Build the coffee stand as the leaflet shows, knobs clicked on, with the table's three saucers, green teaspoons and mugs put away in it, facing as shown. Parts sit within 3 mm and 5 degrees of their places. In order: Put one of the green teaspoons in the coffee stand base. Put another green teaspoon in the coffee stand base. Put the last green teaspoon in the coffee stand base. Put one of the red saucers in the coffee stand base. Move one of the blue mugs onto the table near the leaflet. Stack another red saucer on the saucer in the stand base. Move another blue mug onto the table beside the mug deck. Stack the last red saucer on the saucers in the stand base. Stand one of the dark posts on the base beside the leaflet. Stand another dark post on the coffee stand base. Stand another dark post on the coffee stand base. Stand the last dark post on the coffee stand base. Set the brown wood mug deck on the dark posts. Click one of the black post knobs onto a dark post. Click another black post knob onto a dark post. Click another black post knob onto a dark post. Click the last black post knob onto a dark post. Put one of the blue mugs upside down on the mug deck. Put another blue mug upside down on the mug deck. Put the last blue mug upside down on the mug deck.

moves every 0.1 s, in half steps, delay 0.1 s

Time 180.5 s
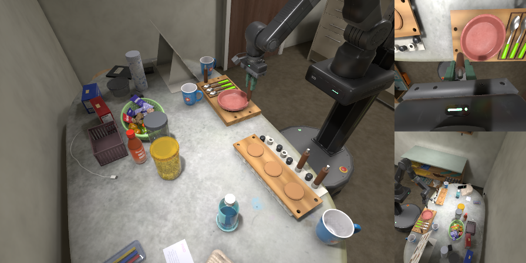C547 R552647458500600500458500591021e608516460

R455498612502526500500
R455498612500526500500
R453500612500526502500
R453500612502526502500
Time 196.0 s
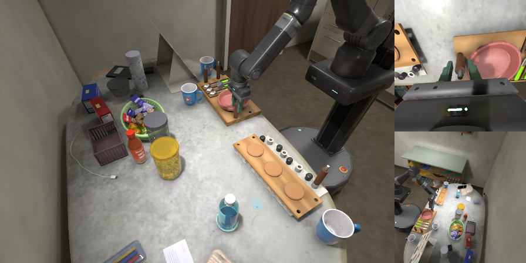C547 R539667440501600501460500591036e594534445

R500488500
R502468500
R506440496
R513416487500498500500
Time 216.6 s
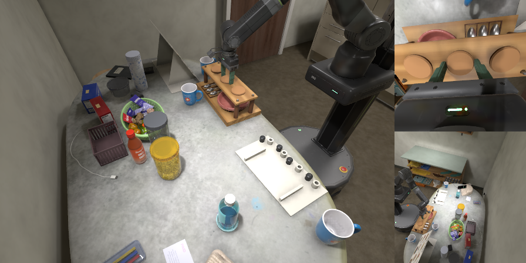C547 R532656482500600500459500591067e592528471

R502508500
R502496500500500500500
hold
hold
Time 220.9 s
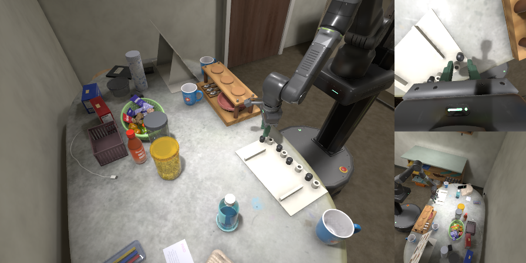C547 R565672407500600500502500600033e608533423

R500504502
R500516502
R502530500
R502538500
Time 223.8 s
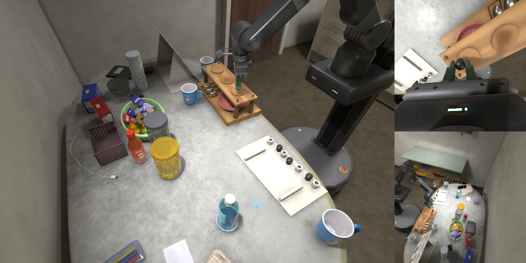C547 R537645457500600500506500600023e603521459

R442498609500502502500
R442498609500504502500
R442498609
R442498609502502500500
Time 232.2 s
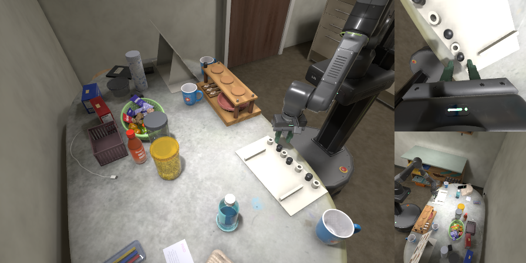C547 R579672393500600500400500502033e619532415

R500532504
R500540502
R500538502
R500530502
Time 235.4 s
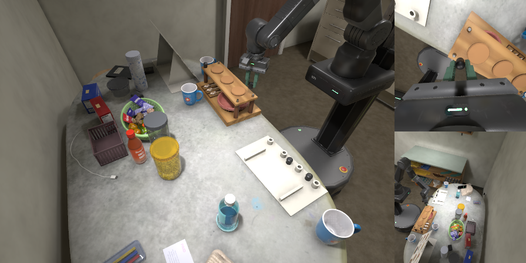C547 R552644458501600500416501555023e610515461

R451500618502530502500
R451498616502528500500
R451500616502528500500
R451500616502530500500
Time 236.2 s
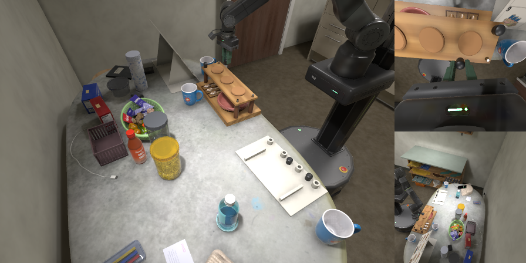C547 R530644511501600499449501586023e594527489

R471520568502516502500
R487524535502508502500
R497514512
R500504502500502500500
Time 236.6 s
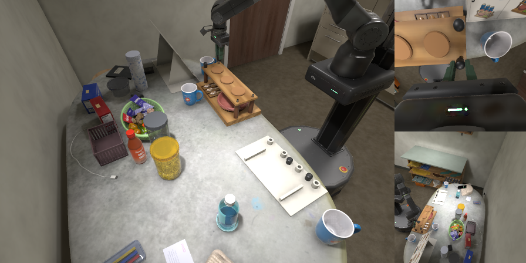C547 R524649524501600500459500591023e590532494

R502500500
hold
hold
hold
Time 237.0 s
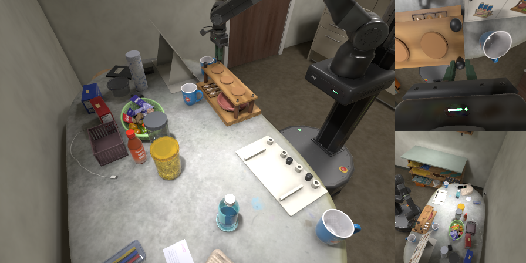C547 R524649524501600500459500591023e590533494

R504496496
hold
R504496496
R504498498
hold
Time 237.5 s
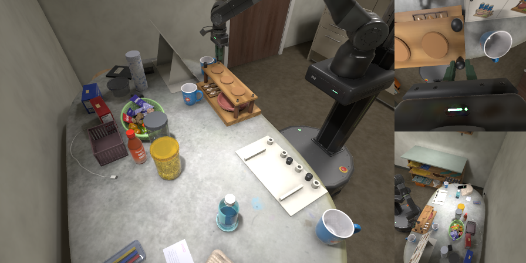C547 R524649523501600500459500591023e590532494

hold
R502500500
R502504500
R502508500
R502510500
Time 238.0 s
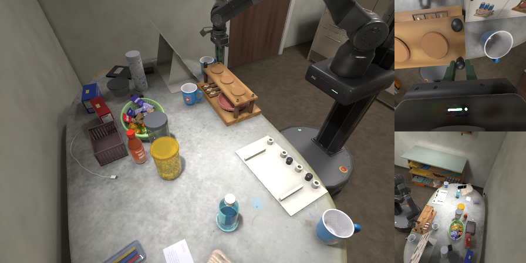C547 R524650524501600500459500591023e589533494

R502508500
R502508500500500502500
R504508500
R504510500
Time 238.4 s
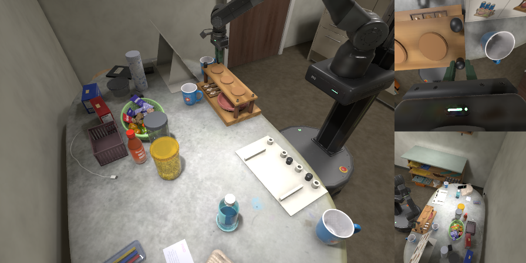C547 R524653524500600500459500591023e589534494

R502510498
R502510498
R502514498
R502520500
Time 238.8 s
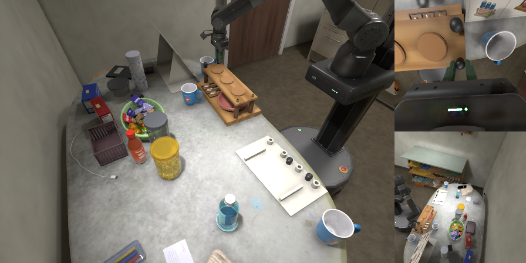C547 R524654524500600500459500591023e588535494

R504524500
R504498498
hold
hold
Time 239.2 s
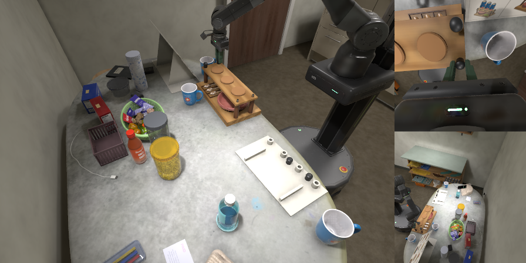C547 R524654524500600500459500591023e588535494

hold
hold
hold
R504498500500500500513
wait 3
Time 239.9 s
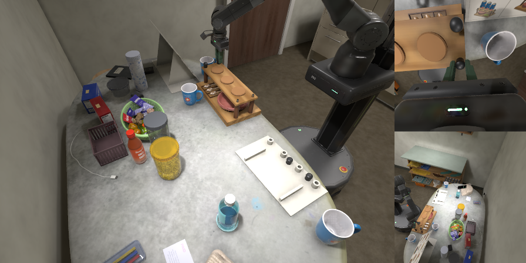C547 R524654524500600500459500591036e588534494

hold
hold
R502488498
R502466496
R510454477500494500500
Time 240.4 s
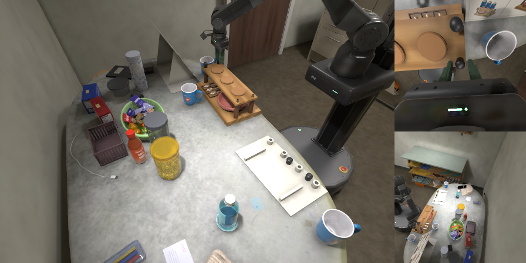C547 R524652524500600500459500591036e590533494

R529462438500486500500
R543478404500480500500
R547490390500476500500
R549496388500474500500
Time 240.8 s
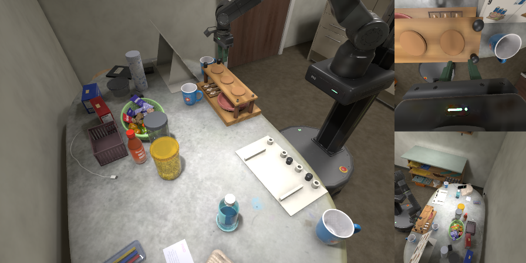C547 R531645508500600500449500586036e597524484

R551498386500474500500
R551498386498476500500
R549498386498476500500
R549498386500474498497
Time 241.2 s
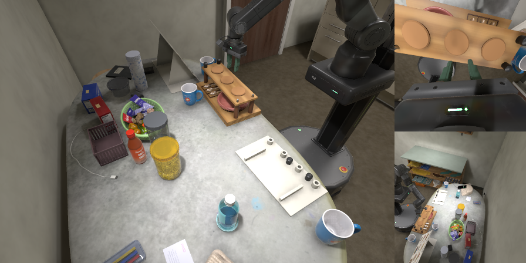C547 R541645483500600500433500574036e604518470

R551498386500474498500
R551498386498476500500
R549498386498476500500
R549500386500474500500
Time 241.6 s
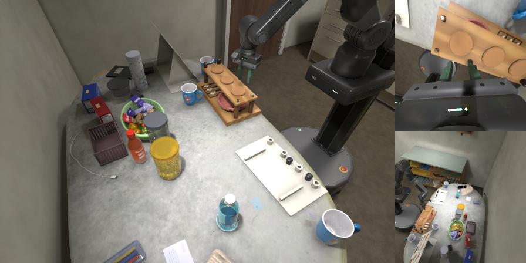C547 R552645457500600500420500560033e611514457

R549500386500474500500
R549502388498474500500
R549504388498476500500
R549510388498476498500
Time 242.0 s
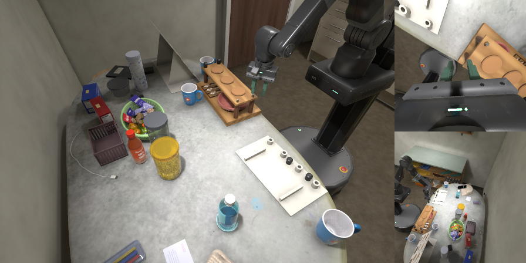C547 R562646432499600500410499543033e619514444

R547518388498474498500
R545526390500476500500
R546532392500476500500
R546540394498476500500
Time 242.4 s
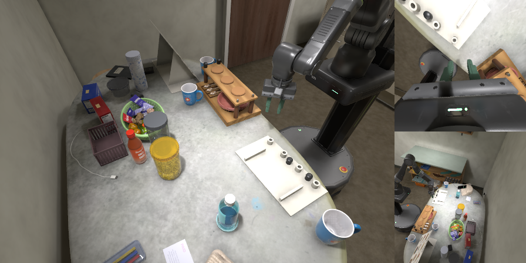C547 R573651407500600501403500525033e623519429

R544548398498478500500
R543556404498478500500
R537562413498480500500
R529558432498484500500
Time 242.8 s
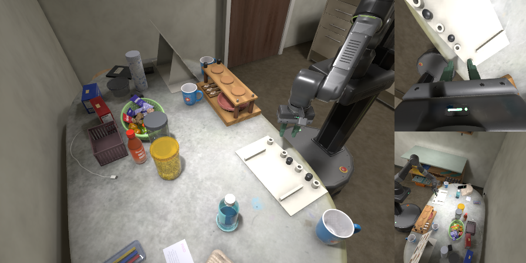C547 R582662384500600501400500508033e626529413

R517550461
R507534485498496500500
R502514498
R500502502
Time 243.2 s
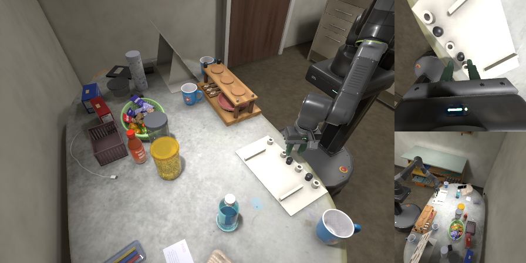C547 R586672376500600500400500501033e625535407

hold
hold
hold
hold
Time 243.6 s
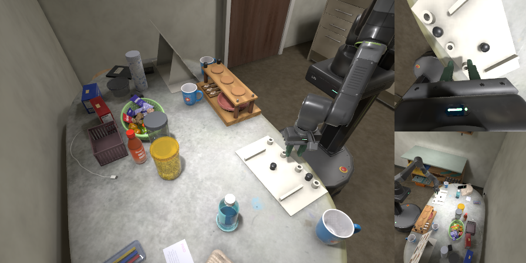C547 R586672376500600500400500501033e625535407

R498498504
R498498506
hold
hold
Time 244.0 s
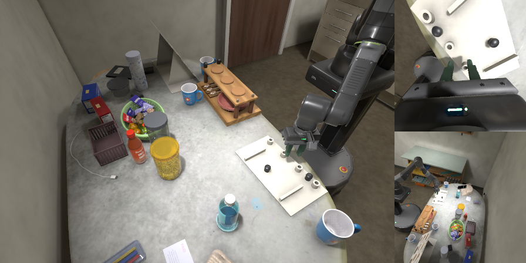C547 R585672377500600500400500501033e625535407

R486494497
R467490491
R444484482
R426482476500502500500
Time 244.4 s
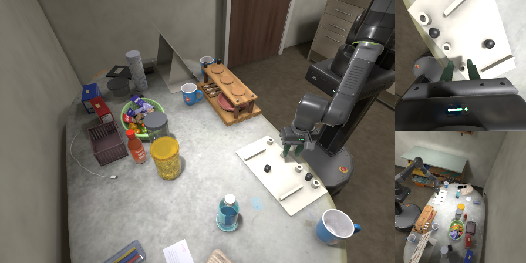C547 R580671375500600500400500501033e622537408

R420488472
R426498476
R451510484
R475518494
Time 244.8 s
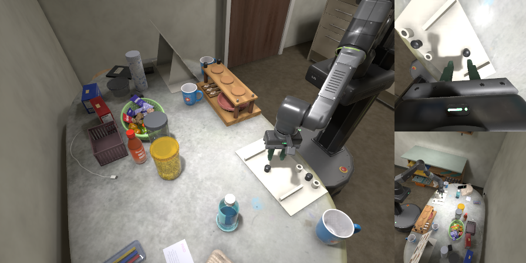C547 R563669369500600500400500502033e614544407

R494514500
hold
hold
hold
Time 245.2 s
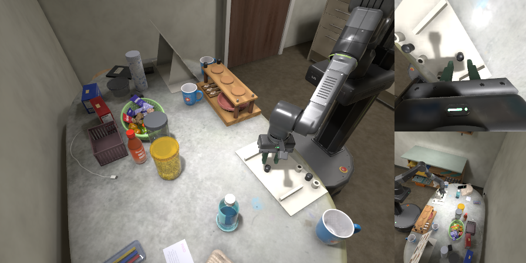C547 R562672369500600500400500502033e613546406

R500514500
R500530500
R502538502
R502536502
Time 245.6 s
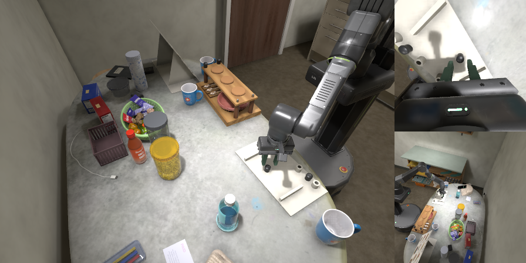C547 R562677368500600500400500502033e612550404

R500530502
R500522502
hold
R502502502
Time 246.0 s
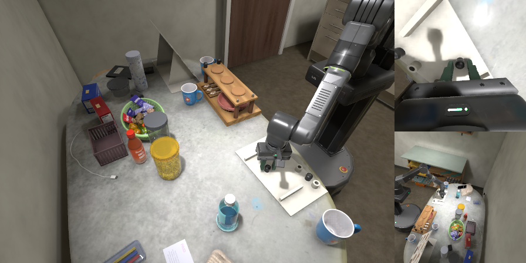C547 R562683368500600500400500502033e611553403

hold
R500498502500500500467
hold
hold
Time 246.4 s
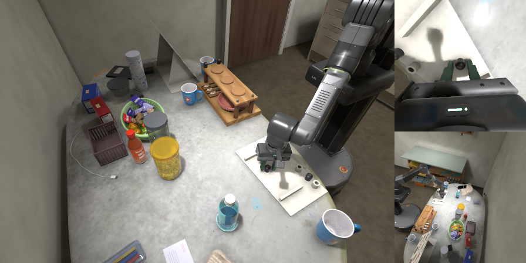C547 R562683368500600500400500502024e611553403

hold
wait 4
R500480502
R500460506500502500500
R492446529500506500500
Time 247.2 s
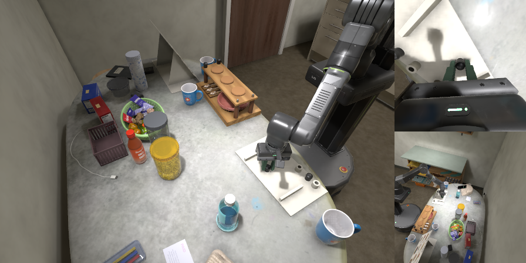C547 R562680368500600500400500502023e612550404

R484442555500512500500
R475444584500520498500
R468448605500526500500
R465450613500528500500
